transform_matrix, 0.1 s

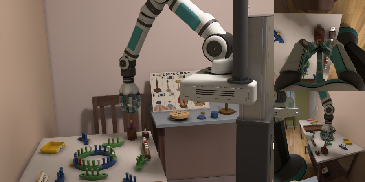R 555 -82 842, 0 0 -100, -93 37 0, 20, tips 0 -18 145, 17 -6 146, 11 15 146, -10 15 145, -17 -6 146. Base. Camera -321 1466 1339, 46 -86 -22, -88 -46 -5
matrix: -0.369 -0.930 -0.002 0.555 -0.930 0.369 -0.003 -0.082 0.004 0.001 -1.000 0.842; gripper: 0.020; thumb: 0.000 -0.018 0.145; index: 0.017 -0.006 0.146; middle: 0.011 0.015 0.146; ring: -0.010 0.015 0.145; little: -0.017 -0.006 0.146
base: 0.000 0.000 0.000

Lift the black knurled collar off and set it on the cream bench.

matrix: -0.361 -0.933 -0.003 0.561 -0.933 0.361 -0.004 -0.078 0.004 0.002 -1.000 0.880; gripper: 0.005; thumb: 0.000 -0.008 0.140; index: 0.003 0.000 0.138; middle: 0.002 0.000 0.137; ring: -0.003 0.001 0.136; little: -0.002 0.001 0.136
